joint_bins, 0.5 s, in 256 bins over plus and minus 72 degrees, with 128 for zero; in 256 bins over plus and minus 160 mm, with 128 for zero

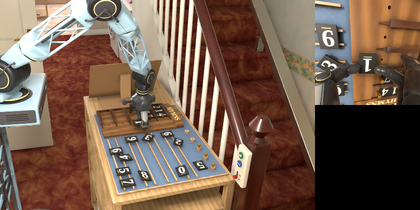R joints 21 49 37 118 -43 26 -52, 615 126 52, -2 16 -99, -11 98 16, 36, tips 0 -32 158, 30 99 174, 0 28 160, -30 99 174. Torso joints 639. Camera 387 -1372 936, 18 87 -46, 98 -19 3

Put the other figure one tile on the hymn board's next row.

125 130 125 127 126 126 129 56 128 124 130 128 128 128 128 133 130 128 129 128 128
